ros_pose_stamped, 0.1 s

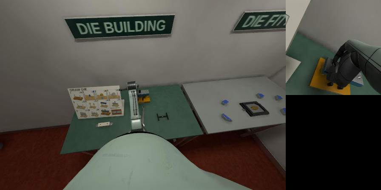R 708 27 113, 1 1 -100, 99 -13 1, 8, tips 24 37 128, 24 74 130, 8 53 86, -14 50 77. Base. Head -6 52. Camera 105 -7 846, 61 -6 -79, -10 -99 0
pose: {position: {x: 0.7084, y: 0.0266, z: 0.1131}, orientation: {x: -0.752, y: -0.659, z: -0.005, w: 0.001}}
gripper: {position: 0.0077}
thumb: {thumb_x: 0.0241, thumb_y: 0.0369, thumb_z: 0.1278}
index: {index_x: 0.0242, index_y: 0.0740, index_z: 0.1299}
middle: {middle_x: 0.0080, middle_y: 0.0534, middle_z: 0.0857}
ring: {ring_x: -0.0136, ring_y: 0.0497, ring_z: 0.0768}
base: {forward: 0.0000, left: 0.0000, turn_left: 0.000}
head: {pan: -0.101, tilt: 0.909}

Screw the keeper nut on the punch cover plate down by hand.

pose: {position: {x: 0.7084, y: 0.0263, z: 0.1130}, orientation: {x: -0.753, y: -0.658, z: -0.005, w: 0.001}}
gripper: {position: 0.0078}
thumb: {thumb_x: 0.0134, thumb_y: 0.0374, thumb_z: 0.1279}
index: {index_x: 0.0323, index_y: 0.0728, index_z: 0.1299}
middle: {middle_x: 0.0080, middle_y: 0.0534, middle_z: 0.0858}
ring: {ring_x: -0.0135, ring_y: 0.0497, ring_z: 0.0760}
